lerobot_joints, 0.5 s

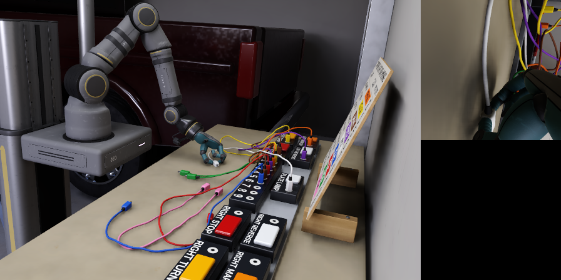R joints -65 37 -19 133 57 -40 -64, 414 174 3, 47 -54 -70, 76 65 -1, 3, tips 15 27 90, 15 49 92, 6 37 55. Torso joints 566. Base. Camera 777 -897 432, -33 90 -29, 93 36 6
{"j1.pos": -65.2, "j2.pos": 37.0, "j3.pos": -18.6, "j4.pos": 132.6, "j5.pos": 57.1, "j6.pos": -40.0, "j7.pos": -64.3, "grip.pos": 4, "thumb_x.pos": 14.7, "thumb_y.pos": 27.1, "thumb_z.pos": 90.2, "index_x.pos": 15.2, "index_y.pos": 49.3, "index_z.pos": 91.6, "middle_x.pos": 5.6, "middle_y.pos": 36.8, "middle_z.pos": 55.5, "t1.pos": 565.5, "forward.pos": 0.0, "left.pos": 0.0, "turn_left.pos": 0.0}

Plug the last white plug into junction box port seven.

{"j1.pos": -66.7, "j2.pos": 20.0, "j3.pos": -24.9, "j4.pos": 136.9, "j5.pos": 67.4, "j6.pos": -35.5, "j7.pos": -83.3, "grip.pos": 0, "thumb_x.pos": 17.1, "thumb_y.pos": 45.3, "thumb_z.pos": 79.7, "index_x.pos": 19.2, "index_y.pos": 32.3, "index_z.pos": 80.1, "middle_x.pos": 5.6, "middle_y.pos": 37.4, "middle_z.pos": 52.9, "t1.pos": 565.6, "forward.pos": 0.0, "left.pos": 0.1, "turn_left.pos": 0.0}
